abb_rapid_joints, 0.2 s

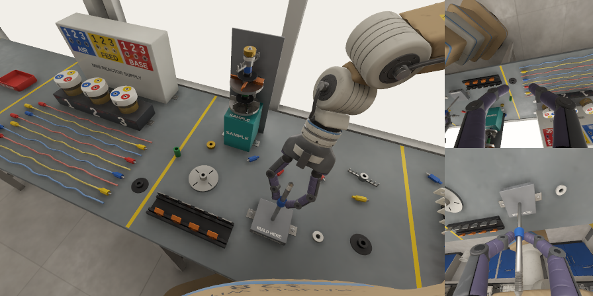R joints 113 44 -120 128 -52 23 -44, 251 -191 142, -27 33 -90, -78 -63 0, 13, tips 0 -14 146, 0 15 146. L joints 142 60 -116 129 -75 25 25, 337 309 269, 18 -18 -97, 71 70 0, 33, tips 0 25 146, 0 -25 147. Torso joints 523. Base. Head -14 52. Camera 92 -18 566, 60 -15 -79, -24 -97 0
T_ROB_R: MoveAbsJ [113.1,44.4,-119.5,127.8,-52.1,22.8,-44.5], vmax, fine, tool0;
T_ROB_R: g_MoveTo 12.7;
T_ROB_R: Set_thumb [0.0,-14.4,146.2];
T_ROB_R: Set_index [0.0,14.9,146.4];
T_ROB_L: MoveAbsJ [141.6,59.8,-115.8,128.6,-75.0,24.9,25.0], vmax, fine, tool0;
T_ROB_L: g_MoveTo 33.4;
T_ROB_L: Set_thumb [0.0,25.2,146.1];
T_ROB_L: Set_index [0.0,-24.8,146.8];
Set_torso [523.3];
Set_base [0.0,0.0,0.0];
Set_head [-14.0,51.9];

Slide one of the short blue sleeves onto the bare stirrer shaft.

T_ROB_R: MoveAbsJ [105.5,43.1,-121.9,125.1,-49.7,15.6,-48.6], vmax, fine, tool0;
T_ROB_R: g_MoveTo 0.1;
T_ROB_R: Set_thumb [0.0,-6.3,142.8];
T_ROB_R: Set_index [0.0,2.1,141.4];
T_ROB_L: g_MoveTo 33.9;
T_ROB_L: Set_thumb [0.0,25.4,146.2];
T_ROB_L: Set_index [0.0,-25.2,147.0];
Set_base [0.1,-0.1,0.0];
Set_head [-14.1,51.8];
